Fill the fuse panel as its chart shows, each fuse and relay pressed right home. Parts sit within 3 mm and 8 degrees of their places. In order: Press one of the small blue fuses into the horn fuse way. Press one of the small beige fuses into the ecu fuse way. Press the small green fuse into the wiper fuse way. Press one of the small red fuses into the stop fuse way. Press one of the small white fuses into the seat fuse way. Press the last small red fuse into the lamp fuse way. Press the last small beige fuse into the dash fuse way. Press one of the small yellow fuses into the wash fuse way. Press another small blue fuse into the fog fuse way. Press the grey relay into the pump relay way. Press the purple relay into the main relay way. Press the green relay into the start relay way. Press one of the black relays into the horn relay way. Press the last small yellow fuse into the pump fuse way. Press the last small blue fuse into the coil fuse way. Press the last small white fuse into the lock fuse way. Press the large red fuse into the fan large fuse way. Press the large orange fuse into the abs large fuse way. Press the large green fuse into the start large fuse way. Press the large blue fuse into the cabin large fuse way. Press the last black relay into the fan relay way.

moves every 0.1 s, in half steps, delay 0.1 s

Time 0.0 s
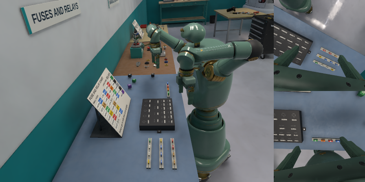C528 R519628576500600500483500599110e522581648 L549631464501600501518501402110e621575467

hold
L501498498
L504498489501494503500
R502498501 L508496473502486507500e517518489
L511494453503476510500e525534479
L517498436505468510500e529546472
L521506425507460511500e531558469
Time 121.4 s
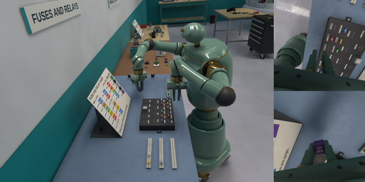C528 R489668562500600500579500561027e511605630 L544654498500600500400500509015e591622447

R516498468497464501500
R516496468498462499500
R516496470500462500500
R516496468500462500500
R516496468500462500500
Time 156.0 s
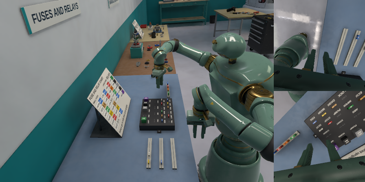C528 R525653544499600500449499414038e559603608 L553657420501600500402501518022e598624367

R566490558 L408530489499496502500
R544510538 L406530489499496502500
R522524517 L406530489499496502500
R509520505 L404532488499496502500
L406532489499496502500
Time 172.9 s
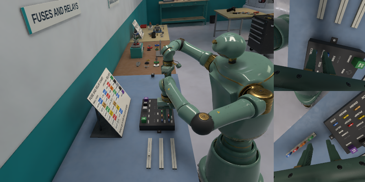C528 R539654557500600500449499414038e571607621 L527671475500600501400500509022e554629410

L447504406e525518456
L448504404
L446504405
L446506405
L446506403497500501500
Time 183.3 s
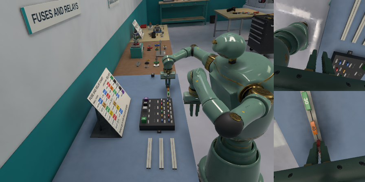C528 R544684594500600500400500510008e601626638 L559654458500600500400500509015e570614387

R502478501
R501458496
R497438490
R492436469
R482450438
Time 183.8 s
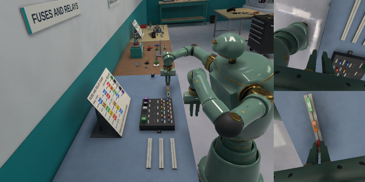C528 R543675593499600500401499510008e601625637 L559654458500600500400500509015e570614387

R474468414e417460471
R472486404e410460460
R471494400e412468455
R471498400
R469498399
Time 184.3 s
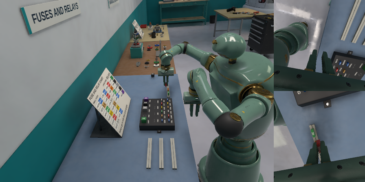C528 R536668571500600501400500510008e579616629 L559655458500600500400500509015e570614387

R470500397
R470500397
R469500399
R471498400
R472498398
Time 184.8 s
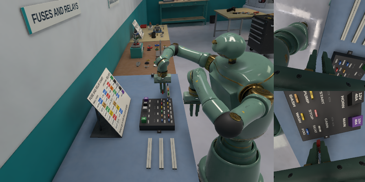C528 R527668544500600501401500510008e557613609 L559654458500600500400500509015e570614387

R470498397e450492409
R469500399
R469500399
R469500399
R469500399
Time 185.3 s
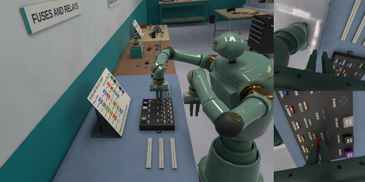C528 R519667517500600501401500510008e543611584 L559655458500600500400500509015e570614387

R469500399
R470502402
R473506407497498501500
R480516428
R486528463499500502500
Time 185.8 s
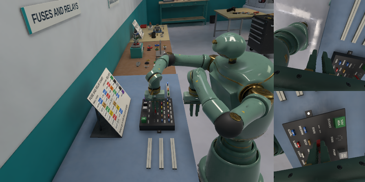C528 R511668490501600500400501509008e540612555 L559655458500600500400500509015e570614387

R493528489
R498516499
hold
hold
hold
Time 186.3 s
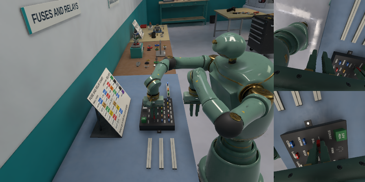C528 R509673485500600500400500509008e540615550 L559654458500600500400500509015e570614387

R501502498497500501500
R500506496
R499510497
R500510500
R502510501
R502508501
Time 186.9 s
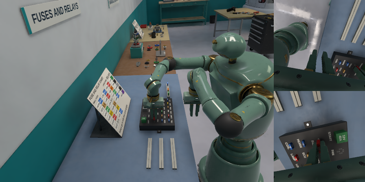C528 R508675484500600499400500509008e540617550 L559655458500600500400500509015e570614387

R500508500
R500510500
R500512500
R500514500
R500514500
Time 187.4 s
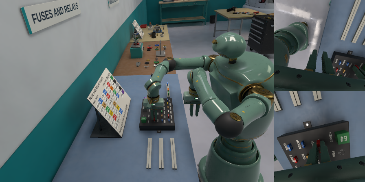C528 R509677484500600499400500510008e539618550 L559654458500600500400500509015e570614387

R501518498
R501520498
R501516498498500499500
hold
hold
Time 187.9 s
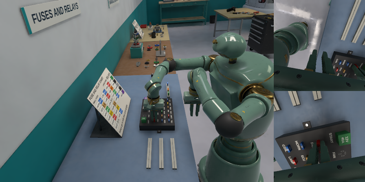C528 R509678484499600499400500510008e539619550 L560654458500600500400500509015e570614387

R500504500
R501496498
R501494498
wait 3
R501496498499500502514
R501498498499500502511
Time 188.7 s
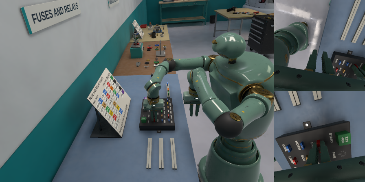C528 R509678484500600499400500510008e539619550 L559654458500600500400500509015e570614387

hold
R500498500
R499480502
R502462505
R508454518
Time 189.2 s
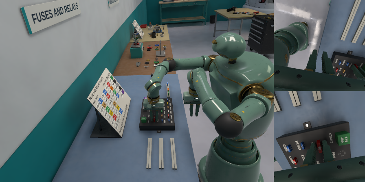C528 R508676484499600499400499510019e539618550 L559655458500600500400500509015e570614387

R514456537500500500507
R521474563
R529492588
R532500597501500498500
R534502598
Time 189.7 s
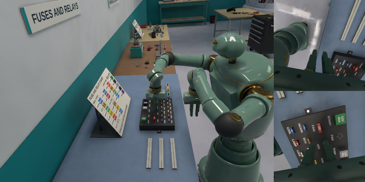C528 R513668497499600498400499510026e540612565 L559655458500600500400500509015e570614387

R534502598
R534500598
R534502598
R536502599503500499500
R534502598
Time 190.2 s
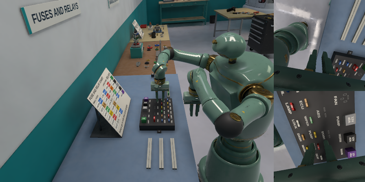C528 R522668523499600498400499510026e546613593 L559654458500600500400500509015e570614387

R534502598
R533502600
R533502600
R534502598
R534502598503500499500
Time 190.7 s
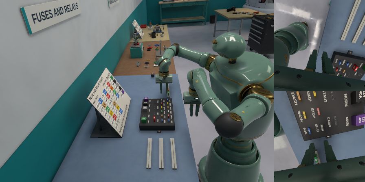C528 R532669553499600499400499510026e567615620 L559655458500600500400500509015e570614387

R534502598
R534504598
R529516588
R524532573
R516538544
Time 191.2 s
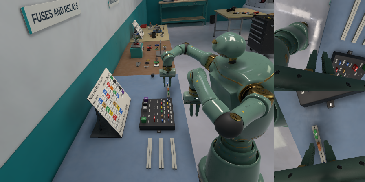C528 R541672577499600499400499510026e589621634 L559654458500600500400500509015e570614387

R508536518
R502520505503500499500
R500506500
hold
hold
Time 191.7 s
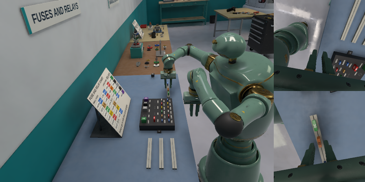C528 R542678581500600500400500510026e591623635 L559654458500600500400500509015e570614387

R502520501
R502538501500500500493
R500530500
R500512500
R502504501
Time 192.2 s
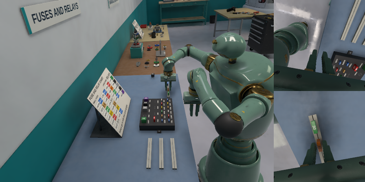C528 R542683581500600500400500510019e591624635 L559655458500600500400500509015e570614387

hold
hold
R500498500500500500481
hold
hold
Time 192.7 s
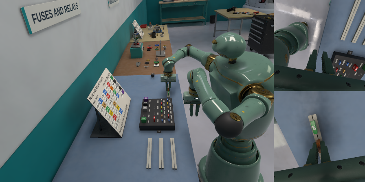C528 R542684582500600500400500510008e591624635 L559654458500600500400500509015e570614387

hold
R501496498
R501484498
R501468498
R500446494
R494432483e479472492
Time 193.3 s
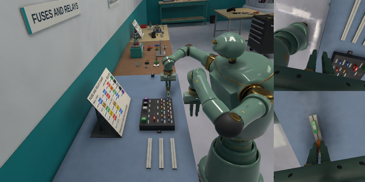C528 R542681581500600500400500510008e591624635 L559655458500600500400500509015e570614387

R482442451
R470460421
R463480403
R461492398
R462496396
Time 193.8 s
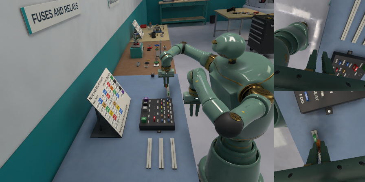C528 R536668566500600501400500510008e575615626 L559655458500600500400500509015e570614387

R462498396
R462500396e428488418
R460500396
R459498397
R459498397
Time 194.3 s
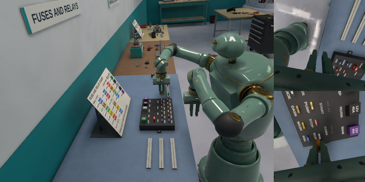C528 R525667538501600501400501510008e553612604 L559654458500600500400500509015e570614387

R460498396
R462500396
R462504401
R465508410
R477522442
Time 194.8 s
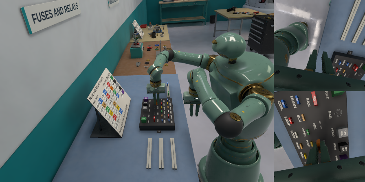C528 R514667510501600501400501510008e541611576 L559655458500600500400500509015e570614387

R488532474
R496524494
hold
hold
hold
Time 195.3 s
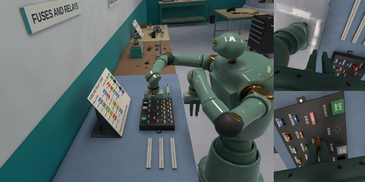C528 R510672502500600500400500510008e539615568 L559654458500600500400500509015e570614387

R502502501498500499500
R500506500497500501500
R500510500497500501500
R503510499
R503510499
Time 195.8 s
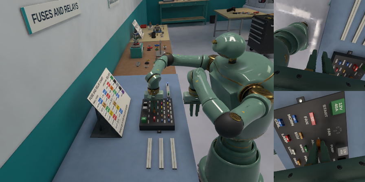C528 R510674502500600499400500510008e539616569 L559655458500600500400500509015e570614387

R500508500
R500508500
R500510500
R501512498
R501514498
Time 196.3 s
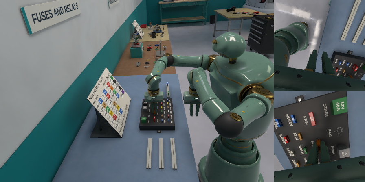C528 R510676502500600499400500510008e539617569 L559654458500600500400500509015e570614387

R501514498
R501516498
R501518498
R501518498
R501514498
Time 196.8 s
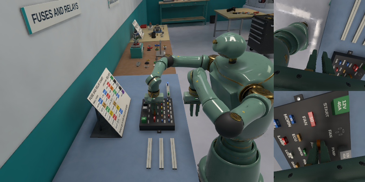C528 R510678502500600499400500510008e539619569 L560655458500600500400500509015e570614387

hold
hold
R501506498
R501498498
R501496498
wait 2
R501496498497500501515
